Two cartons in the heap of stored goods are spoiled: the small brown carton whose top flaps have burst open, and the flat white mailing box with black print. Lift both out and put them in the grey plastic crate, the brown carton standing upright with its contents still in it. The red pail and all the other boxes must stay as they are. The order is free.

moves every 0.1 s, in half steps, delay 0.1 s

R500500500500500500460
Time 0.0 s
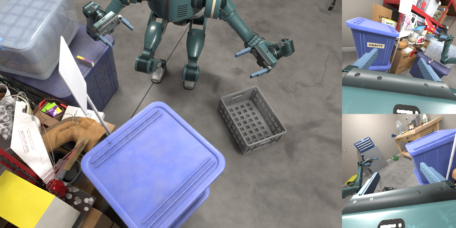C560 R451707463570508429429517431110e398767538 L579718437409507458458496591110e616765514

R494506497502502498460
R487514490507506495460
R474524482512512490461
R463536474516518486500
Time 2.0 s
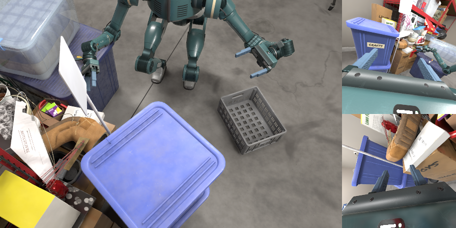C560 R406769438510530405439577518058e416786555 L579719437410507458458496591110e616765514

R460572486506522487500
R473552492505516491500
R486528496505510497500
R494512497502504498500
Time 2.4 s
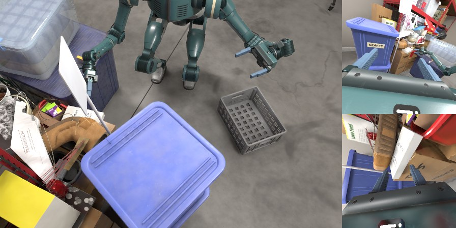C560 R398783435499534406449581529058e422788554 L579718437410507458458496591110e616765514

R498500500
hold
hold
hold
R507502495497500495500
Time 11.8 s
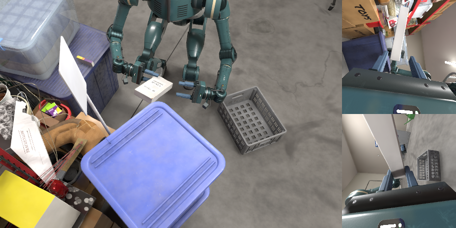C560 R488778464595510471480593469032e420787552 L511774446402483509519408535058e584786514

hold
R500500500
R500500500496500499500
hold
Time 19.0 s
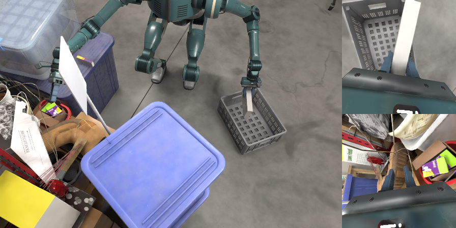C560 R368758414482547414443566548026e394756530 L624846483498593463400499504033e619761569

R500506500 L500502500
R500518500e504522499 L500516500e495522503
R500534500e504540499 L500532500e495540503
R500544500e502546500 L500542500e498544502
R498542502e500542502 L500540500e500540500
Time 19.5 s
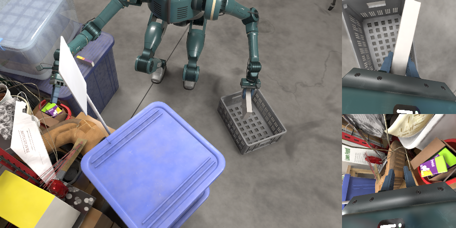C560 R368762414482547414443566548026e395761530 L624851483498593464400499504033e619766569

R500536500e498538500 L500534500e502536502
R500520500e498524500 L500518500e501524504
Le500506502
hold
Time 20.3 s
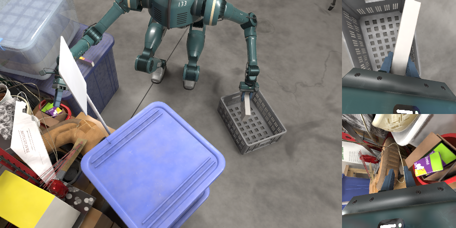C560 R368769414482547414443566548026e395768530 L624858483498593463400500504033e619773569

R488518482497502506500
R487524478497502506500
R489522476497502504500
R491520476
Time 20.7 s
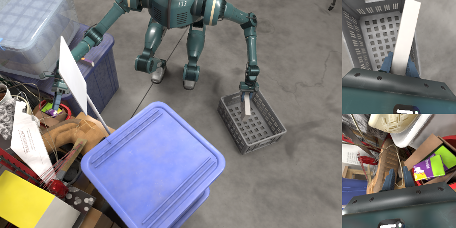C560 R366773411480545413441566548023e396768528 L624858483498593463400500504033e619773569

R491514478500502502500
R495512479500502500497
R495512479500500500500
R495510479
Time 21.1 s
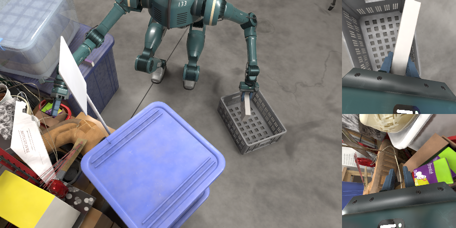C560 R364776406478545413441565548023e399767523 L624858483498593463400500504033e619773569

R497510481
R497506490
hold
hold
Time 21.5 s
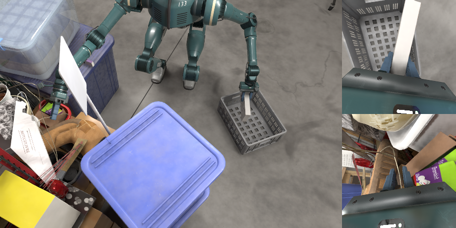C560 R363778402478545413441565548020e401765520 L624858483498593463400500504033e619773569

R500500500500500500497
hold
R500500500500500500497
hold
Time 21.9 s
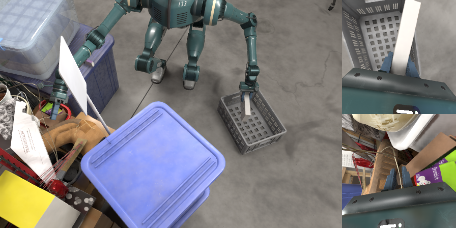C560 R363778402478544413441565548017e401765519 L624858483498593463400499504033e619773569

R500500500500500500497
hold
R500500500500500500497
hold
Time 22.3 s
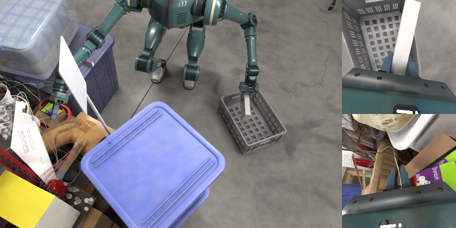C560 R363778402478544413441565548011e401765519 L624858483498593463400500504033e619773569

R500500500500500500497
hold
hold
hold
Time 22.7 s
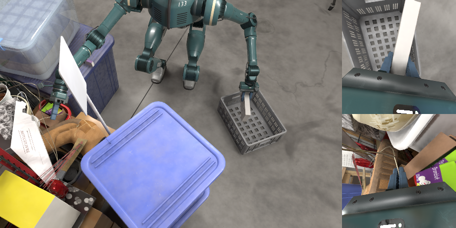C560 R363778402478545413441565548003e401765519 L624858483498593463400500504033e619773569

R504494503503504496500
R506486503507506491508
R509478505510508489500
R511476508512510488500
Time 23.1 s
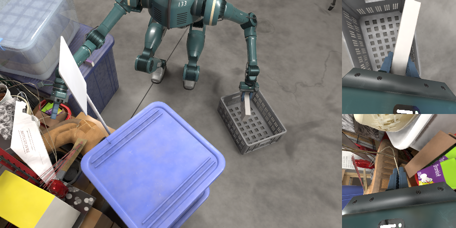C560 R364776402478549415446566552004e401764519 L624858483498593463400500504033e619773569

R511476506512510486500
R512474504512510486500
R514476502512512488500
R514476498512510488500
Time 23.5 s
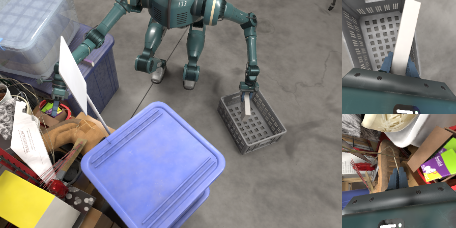C560 R367771404476558422457565562004e401760516 L624858483498593463400500504033e619773569

R517478494512510486500e501460480
R515478494512510486500e501456482
R513480492510508489500e505458479
R516484486507506491500e512460475
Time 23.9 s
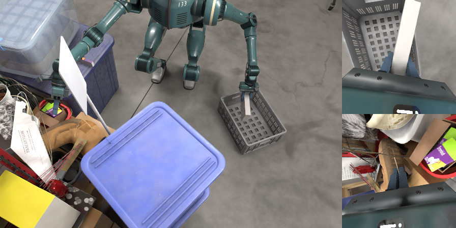C560 R370766403477567430469563571004e402752511 L624858483498593463400500504033e619774569

R515490482505506493500e516464476
R511496477e517470478
R510500475e517472478
R510502475
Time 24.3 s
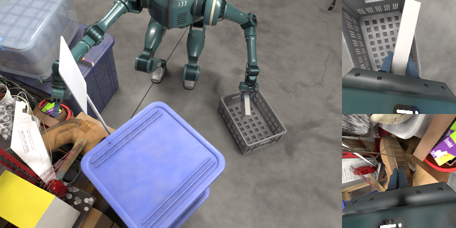C560 R373764398477571433474562574004e405744506 L624858483498593463400500504033e619774569

R508502475500500500500
R507504477
R506508487
R503510494
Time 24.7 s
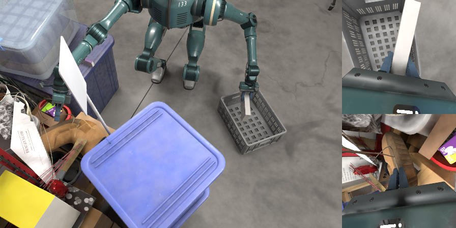C560 R374765393477571433474562574004e411737501 L624858483498593463400499504033e619774569

R500508498
hold
hold
R500500502500500500515
hold
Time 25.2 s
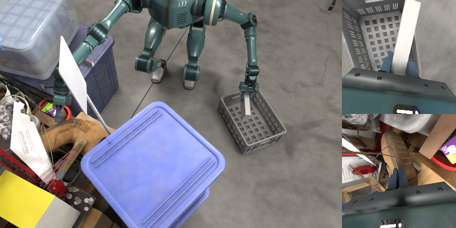C560 R375766393477570433474562574004e412737500 L624858483498593463400500504033e619774569

R500500500
hold
hold
hold
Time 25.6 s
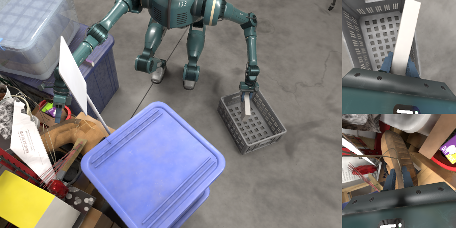C560 R375766393477570433474562574019e412737500 L624858483498593463400500504033e619774569

R502490512
R504482525
R501482533504498503500
R501486535507494507500
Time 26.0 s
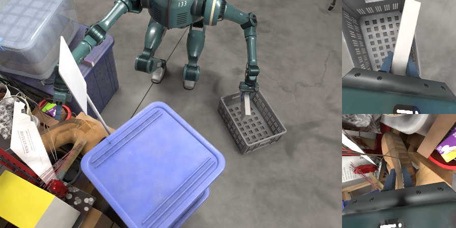C560 R375764396477571433473562574019e408741503 L624858483498593463400500504033e619774569

R497494536510490514500
R491506537515488520500
R486510538519486523500
R486512540519484523500
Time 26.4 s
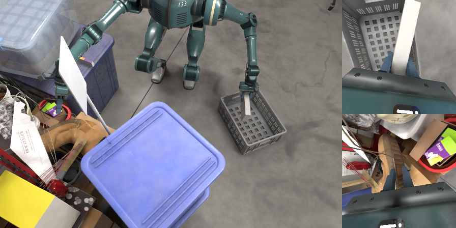C560 R374763404473574438461550577019e402745508 L624858483498593463400499504033e619774569

R486512538519484525500
R485514536521484525540
R485514534521484525540
R485516534519484525540
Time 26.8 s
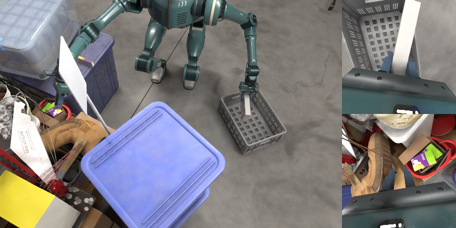C560 R371766413466577446443530577028e397747513 L624858483498593463400500504033e619774569

R483518532519484525540
R483520530519484525540
R484520528519486525540
R482520528519486525540
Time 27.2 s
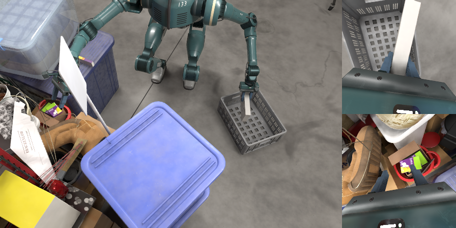C560 R367770420457577452431506572064e393748518 L624858483498593463400499504033e619774569

R484520526519484523540
R486520524517486521532
R489514519514490516500
R492508511508494511500
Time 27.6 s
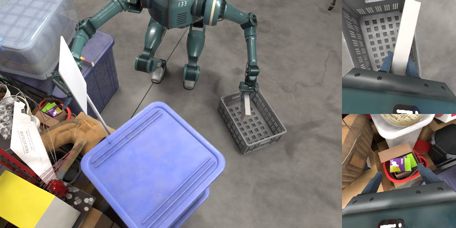C560 R364774425449575457424485563100e391749522 L624858483498593463400500504033e619774569

R497504504
hold
R500500502500500500500
hold
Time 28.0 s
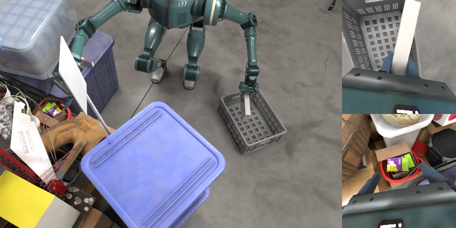C560 R364775426447574458423480561110e390750523 L624858483498593463400500504033e619774569

hold
R491510493 L500508498498498500508
R484522487 L499522496
R482528483500502500500 L499536496498496500500
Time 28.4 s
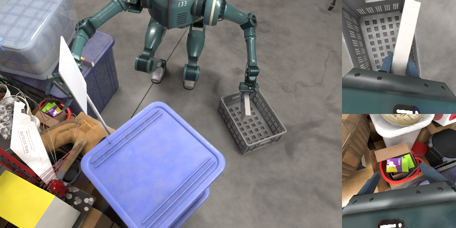C560 R362777426447574458423480561110e390750523 L624860482499593463400500503033e619774569

R480530483 L499548496498496500500
R483532481 L500562498498498498500
R485530480e511492483 L502568498
R484522487498498498500 L502570500
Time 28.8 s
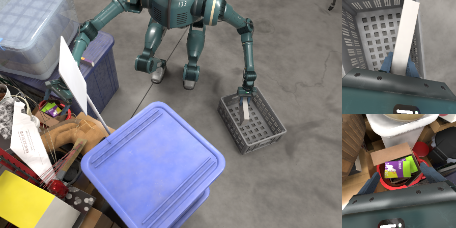C560 R358784422447574458424480562110e393751519 L624872482500593462400500501033e615780566

R482512497 L502570500
R482510501499496496500 L502566500
R482508501497494495500 L500560500
R484508502493492491500 L502546500
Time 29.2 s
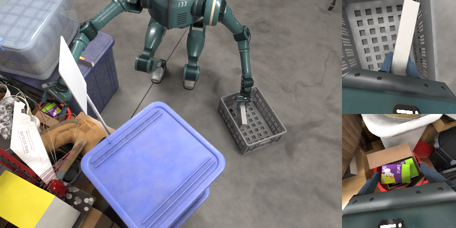C560 R354786421450575456422483560110e393749518 L624888481500593462400500501033e611787558

R490510497492488487500 L502536502
R491512493492484485500 L502530500
R493514491490482484500 L502528500
R494516489492488487500 L502528500
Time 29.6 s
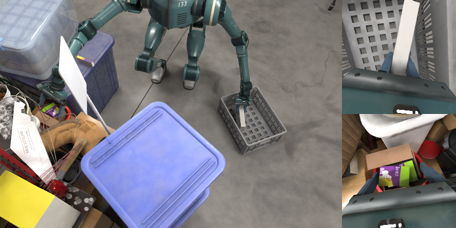C560 R352789420462576448415494553110e392750521 L624897481500593462400500501033e607791552

R492520485497494492500 L502528502
R493520481498496498500 L500524500
R492520485 L500518500498498498500
L500510500
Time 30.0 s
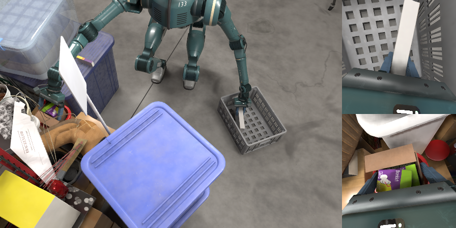C560 R350793416469577444413500549110e394750518 L624903481500593462400500501033e604794546

R498504498 L500502502500500500500
L502500500
R500500500500500500497
hold
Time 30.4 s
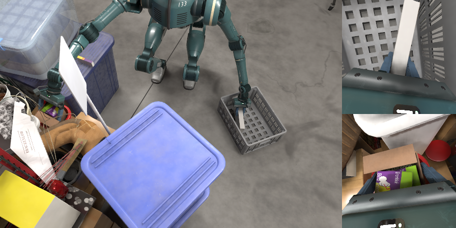C560 R350794416469576444413500549109e395750516 L624903481500592461400500501033e603795546

R500502500500500500497
hold
R500500500500500500497
R500500500
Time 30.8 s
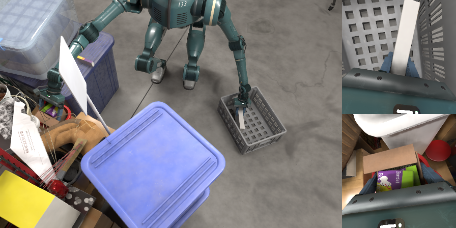C560 R350794416469576444413500549101e395750516 L624903481500592461400500501033e603795545

R500500500500500500497
hold
hold
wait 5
L502504502
